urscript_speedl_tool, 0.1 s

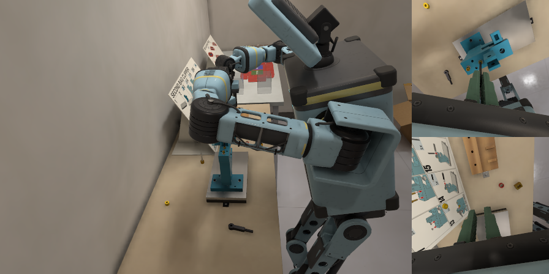R 40 630 1317, 0 100 0, 99 0 -15, 16. L 4 567 982, 1 100 -1, 75 0 66, 5. Base. Camera 851, -6 52 86, 99 11 0

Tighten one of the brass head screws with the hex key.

speedl(in_tool([0.000, 0.000, 0.000, 0.00, 0.00, 0.00]), a=5) # right
rq_move(219) # right
speedl(in_tool([0.004, 0.000, 0.001, 0.00, -0.02, 1.16]), a=5) # left
rq_move(254) # left
set_base([0.000, 0.000, 0.00])
